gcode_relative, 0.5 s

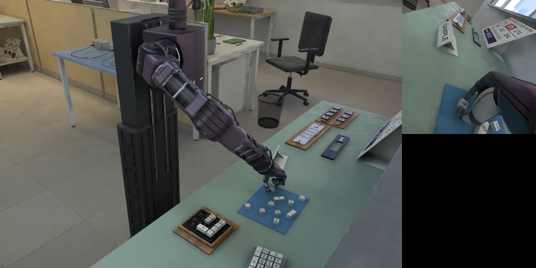R 439 14 780, 1 2 -100, 48 88 3, 14, tips 13 21 105, 13 58 106, 6 37 62, -8 34 55, -18 33 49. Base. Camera 735 -940 1502, -47 75 -47, 85 53 1

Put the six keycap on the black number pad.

G91 G1 X0.0 Y0.3 Z-1.6 A0.0 B0.0 C0.0 S5.0
M100 (thumb) 0.1 5.9 0.0
M100 (index) 0.1 -6.7 0.0
